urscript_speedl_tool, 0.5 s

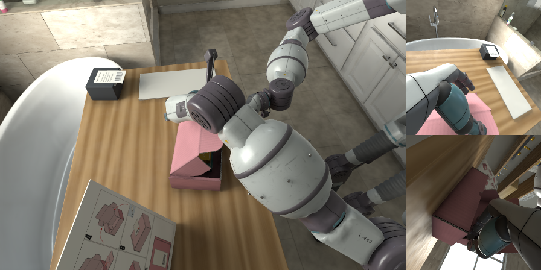R 3 618 534, -97 7 24, -25 -4 -97, 0, tips 21 44 153, 30 62 154, 6 64 152. L -29 517 483, 30 70 65, 94 -34 -6, 86, tips 22 -5 154, 30 -111 155, 6 -111 154. Base. Camera 723, -2 81 59, 100 2 0

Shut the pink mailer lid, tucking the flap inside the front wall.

speedl(in_tool([0.000, 0.000, 0.000, 0.00, 0.00, 0.00]), a=5) # right
rq_move(255) # right
set_thumb([0.002, -0.002, -0.001]) # right
set_index([0.000, -0.002, -0.002]) # right
set_middle([0.001, -0.001, -0.002]) # right
speedl(in_tool([-0.026, 0.005, 0.013, 0.22, -0.01, 0.24]), a=5) # left
rq_move(69) # left
set_thumb([0.000, 0.000, 0.000]) # left
set_index([0.000, 0.000, 0.000]) # left
set_middle([0.000, 0.000, 0.000]) # left
set_base([0.000, 0.000, 0.000])
